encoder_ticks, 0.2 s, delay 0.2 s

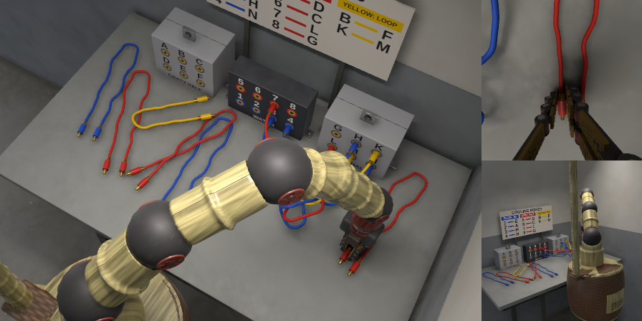R joints 38 43 14 90 1 33 147, 525 -385 20, 0 1 -100, -10 -100 -1, 15. Torso joints 261. Base. Camera -112 -385 1450, 44 23 -87, 50 -86 2
2482,2535,2212,3066,2059,2429,3717,15,261,0,0,2048

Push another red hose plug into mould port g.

2472,2500,2186,3063,2026,2533,3750,0,261,0,0,2048
